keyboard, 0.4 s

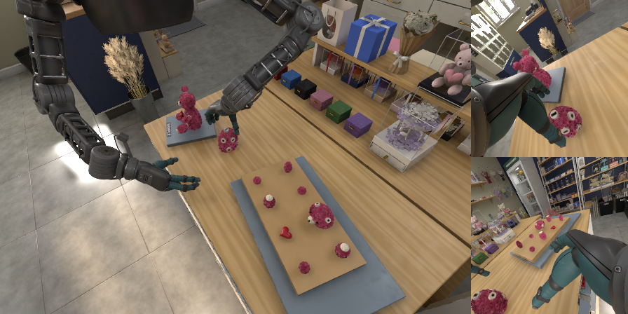R -211 608 449, 62 57 53, 65 0 -76, 96, tips 15 -12 123, 24 105 124, 6 106 125, -10 40 66. L -91 617 647, 1 100 0, 72 0 -69, 92, tips 15 7 125, 21 -101 125, 4 -100 125, -12 -101 122. Base. Camera 729, -7 78 63, 100 9 0

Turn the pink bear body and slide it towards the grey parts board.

L> d2 f19 s1 x1
